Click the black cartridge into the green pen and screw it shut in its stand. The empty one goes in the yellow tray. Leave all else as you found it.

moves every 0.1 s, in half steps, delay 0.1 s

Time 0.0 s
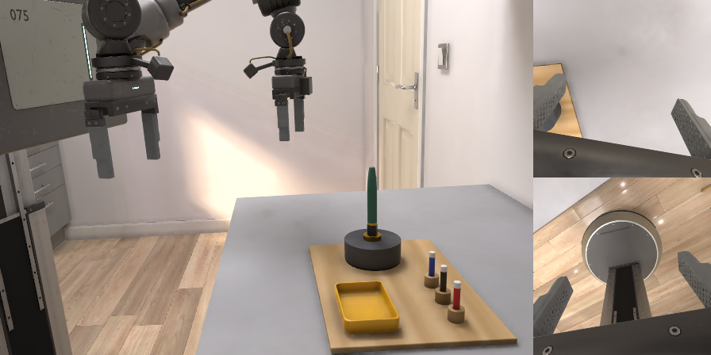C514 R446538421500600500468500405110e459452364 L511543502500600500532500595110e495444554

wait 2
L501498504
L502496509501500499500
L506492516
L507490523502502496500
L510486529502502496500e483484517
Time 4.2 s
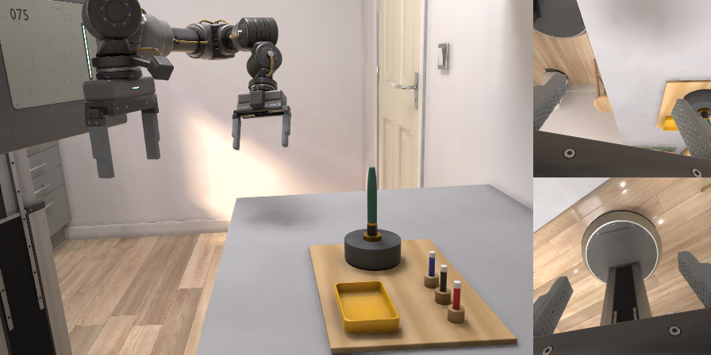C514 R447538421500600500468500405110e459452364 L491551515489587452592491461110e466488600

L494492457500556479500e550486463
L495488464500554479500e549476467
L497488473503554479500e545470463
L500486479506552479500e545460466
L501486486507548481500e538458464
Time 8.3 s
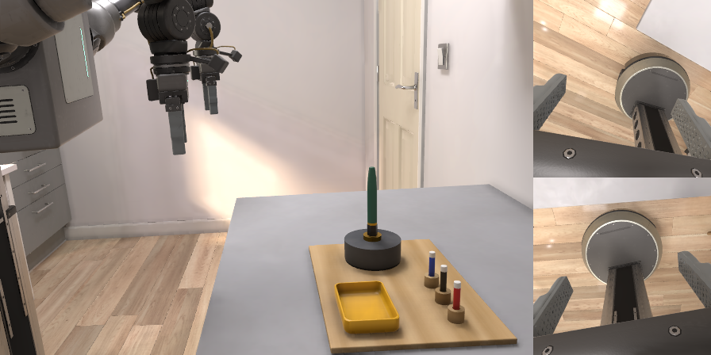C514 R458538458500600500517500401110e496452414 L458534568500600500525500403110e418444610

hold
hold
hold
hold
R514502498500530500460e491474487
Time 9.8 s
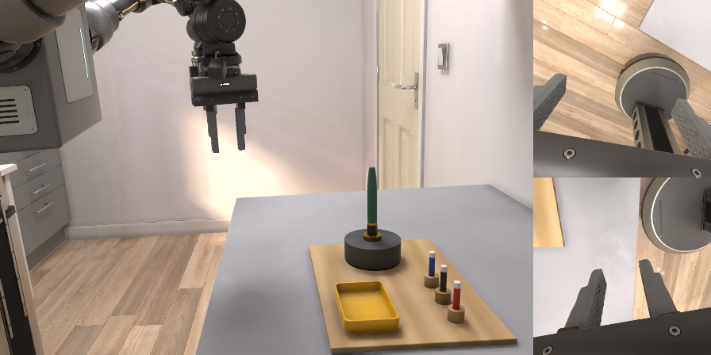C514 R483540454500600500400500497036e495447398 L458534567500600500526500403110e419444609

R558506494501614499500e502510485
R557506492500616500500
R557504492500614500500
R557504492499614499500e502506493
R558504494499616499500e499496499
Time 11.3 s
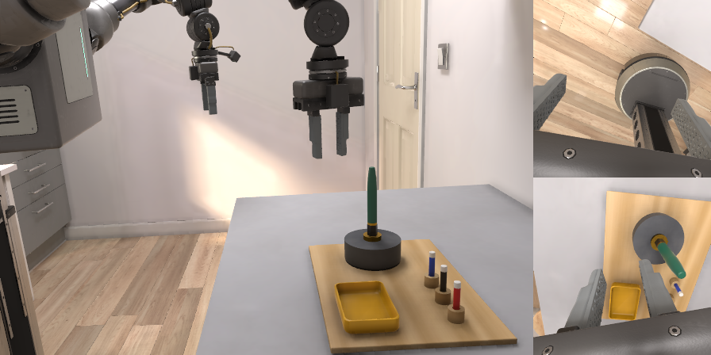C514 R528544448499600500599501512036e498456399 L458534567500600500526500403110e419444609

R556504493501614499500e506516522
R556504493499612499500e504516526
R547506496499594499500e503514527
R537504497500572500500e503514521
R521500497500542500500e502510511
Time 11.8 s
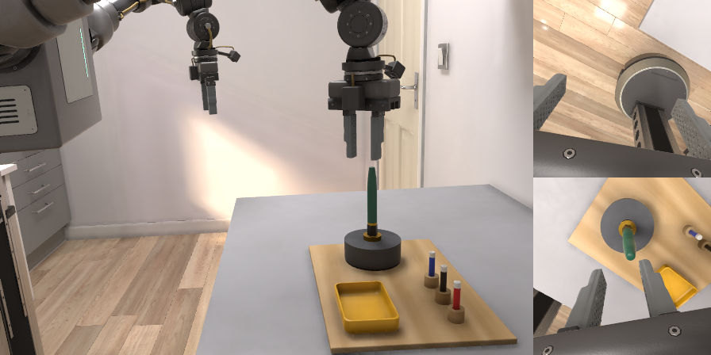C514 R541546447500600500569500428036e499460405 L458534567500600500526500403110e419444609

R507498496500516500500e500502500
R500500500
hold
hold
R500516500499522499500
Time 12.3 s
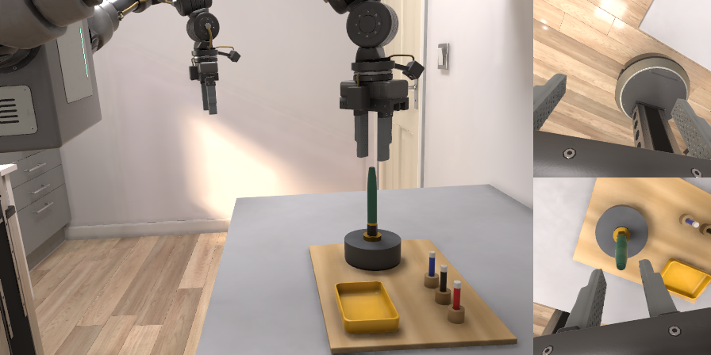C514 R543546446499600500559500419036e499460406 L458534567500600500526500403110e419444609

R500534500500548500500
R499550499501572499500
R499556499501584499500
R497558500500586500500
R499554501500576500500
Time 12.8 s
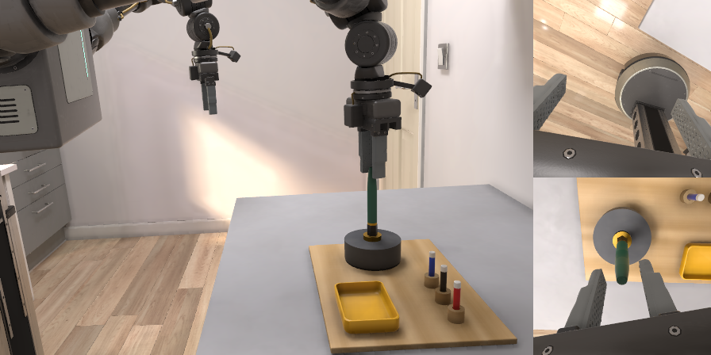C514 R542556446500600500511500401036e502472404 L458534567500600500526500403110e419444609

R499544501500550500500e503530500
R500534500501522499464e501520499
R500518500500506500500
hold
hold
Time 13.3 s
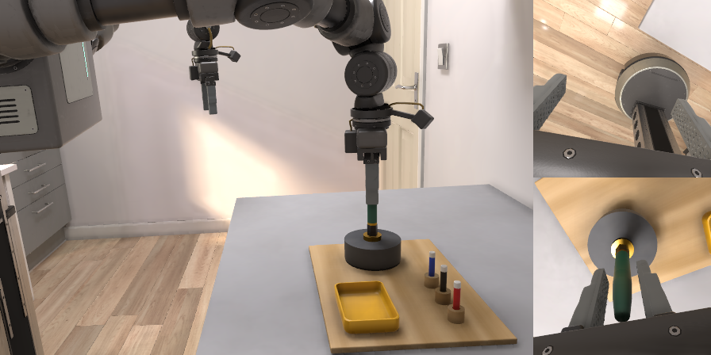C514 R542565446500600500480500402017e502477405 L458534567500600500526500403110e419444609

hold
hold
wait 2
R500500500500450500500
R500500500500400500500
R500500500500376500500e497472505
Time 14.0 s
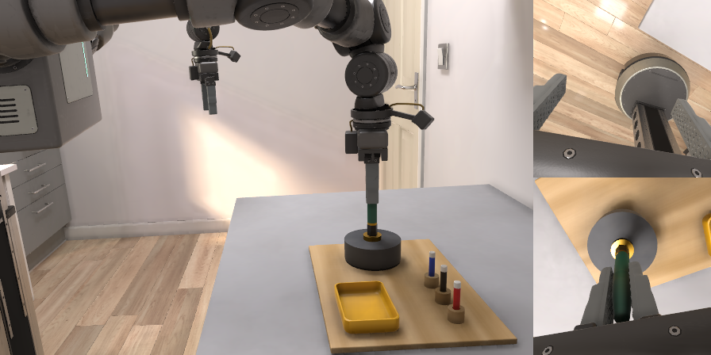C514 R542565446500600500502500400016e502476405 L458534567500600500526500403110e419444609

R500500500500376500500
R500500500499374499500
R500500500499374499500
R500500500500374500500
R500500500500374500500e498490504
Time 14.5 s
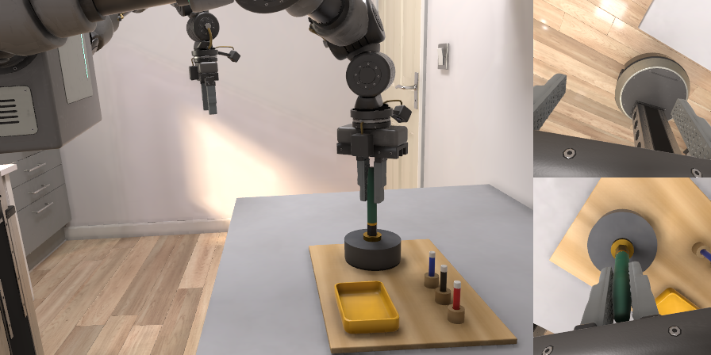C514 R542565446500600500591500457016e501469407 L458534567500600500526500403110e418444609

R500500500500374500500e500502497
R500500500500374500500
R500500500500374500500e500500497
R500500500501374499500e500500494
R500500500501374499500e502506496
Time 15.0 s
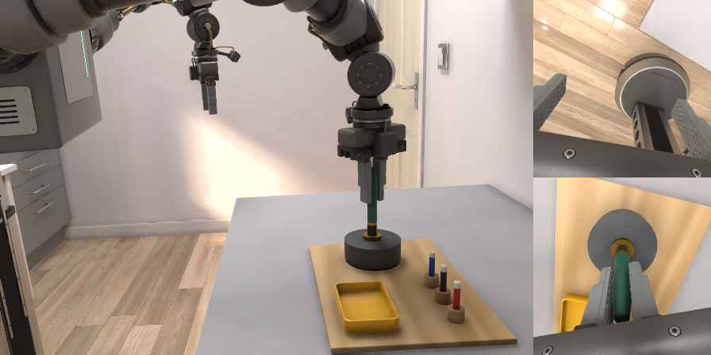C514 R542565446500600500578500562016e501469407 L458534567500600500526500403110e419444609

R500500500500374500500e500502497
R500500500500374500500e500500500
R500500500500374500500e500498500
R500500500500372500500e500500497
R500500500500374500500e500502497
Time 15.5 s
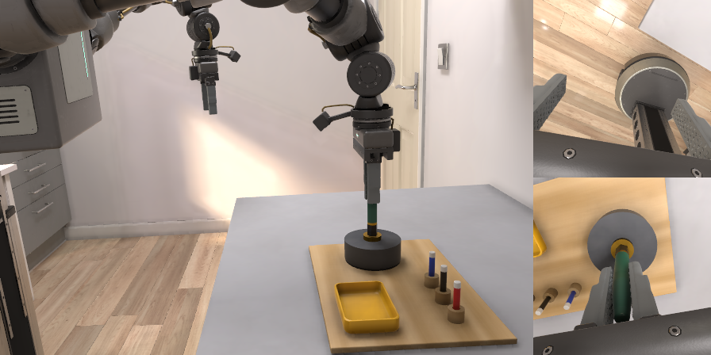C514 R542565446500600500479500598016e501469408 L458534567500600500526500403110e419444609

R500500500500374500500e500502497
R500500500500376500500e500500500
R500500500500372500500e499494499
R500500500500374500500e500498500
R500500500500374500500e500502497
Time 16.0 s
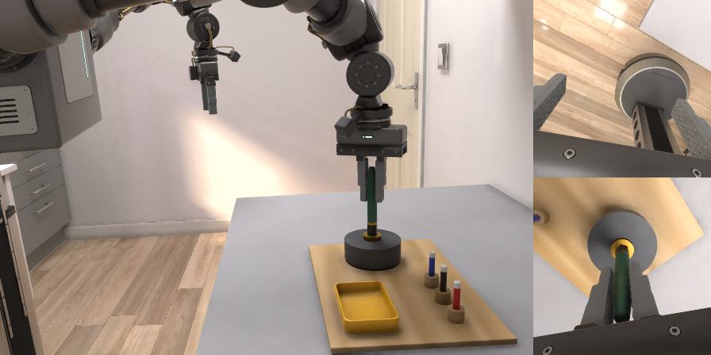C514 R542565446501600500403501524016e501468408 L458534567500600500526500403110e419444609

R500500500500374500500
R500500500500372500500
R500500500500382500512
R500500500500422500500
hold
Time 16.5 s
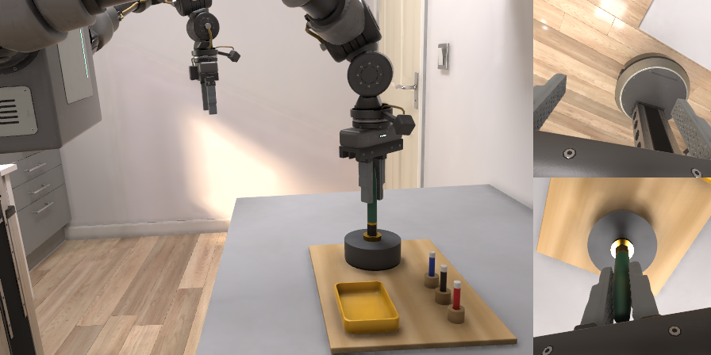C514 R542565446500600500432501427016e500465409 L458534567500600500526500403110e418444609

hold
R501500499500508500500
R500500500500548500500
R500500500500594500500
R500500500500618500500
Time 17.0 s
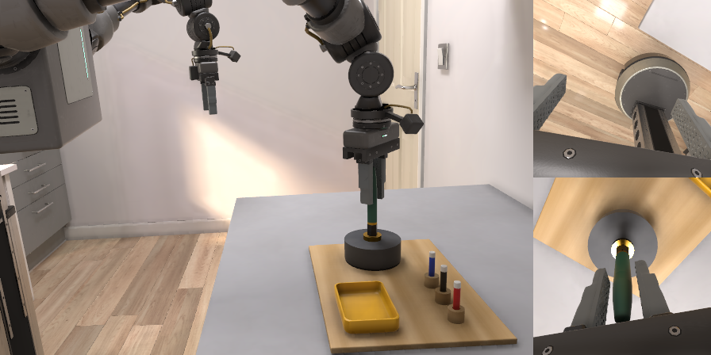C514 R542565447500600500421501439028e501467408 L458534567500600500526500403110e418444609

R500500500500622500500
R499500499500622500500
R499500499500624500500
R500500500500622500500
R500500500500622500500
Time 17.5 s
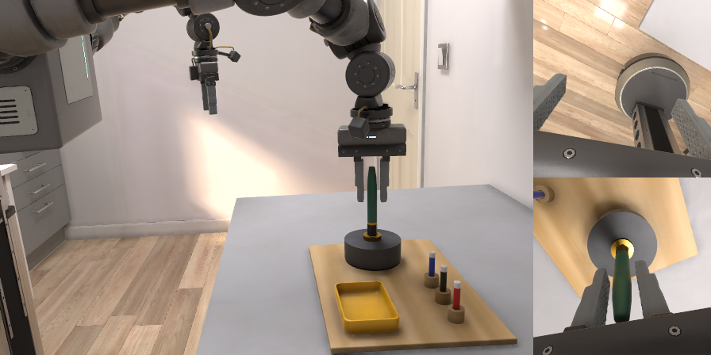C514 R542565446500600500409500541028e502474405 L458534567500600500526500403110e418444609

R500500500500622500500e502512496
R499500499501624501500e500500500
R500500500500624500500e500496500
R499500501500624500500e500500500
R499500501500624500500e500500500
